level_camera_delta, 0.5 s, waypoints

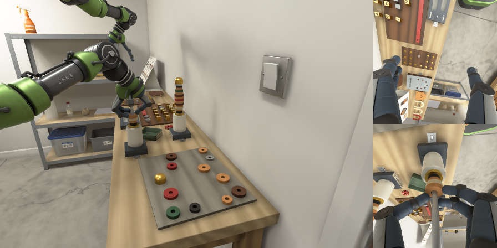R -196 240 713, -13 91 39, -95 0 -32, 16, tips 0 -18 129, 12 21 131, -12 11 128. L -387 86 1259, 0 100 0, -92 0 -40, 126, tips 0 75 145, 12 -74 147, -12 -74 147. Base. Camera 383, 0 36 93, 100 0 0

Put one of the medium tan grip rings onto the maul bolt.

R500500500500500500504t500497500i500502500m500503500 L500500500500500500500 B500500500
